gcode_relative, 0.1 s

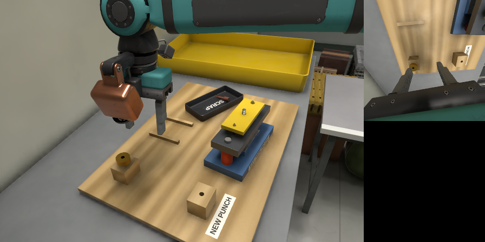R 825 238 151, -3 13 -99, -98 -22 0, 62. Camera 511 548 480, 46 -65 -60, -84 -54 -6

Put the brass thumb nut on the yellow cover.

G91 G1 X8.3 Y9.7 Z-9.3 A-1.9 B-0.5 C0.9 S61.9
